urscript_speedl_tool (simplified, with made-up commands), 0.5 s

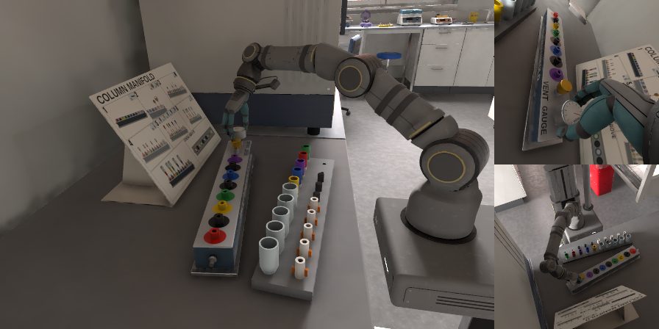R -42 331 884, 0 100 0, -68 0 -74, 42, tips 13 6 105, 20 61 106, 6 60 105. Base. Camera 431, -2 44 90, 100 4 0

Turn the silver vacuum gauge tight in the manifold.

speedl(in_tool([-0.007, -0.003, 0.000, 0.00, 0.00, 1.34]), a=5)
rq_move(185)
set_thumb([0.001, 0.034, -0.003])
set_index([-0.001, -0.014, -0.004])
set_middle([-0.002, -0.012, -0.004])
set_base([0.000, 0.000, 0.000])
